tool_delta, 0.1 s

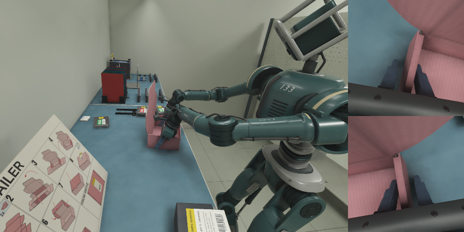R -35 506 1010, -45 89 0, 1 1 100, 30. L -35 504 768, -45 89 0, 1 0 100, 30. Base. Camera 532, 4 41 91, 100 -9 0

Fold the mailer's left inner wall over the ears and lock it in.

R502501463502502500540 L504501463501502499510 B500500500
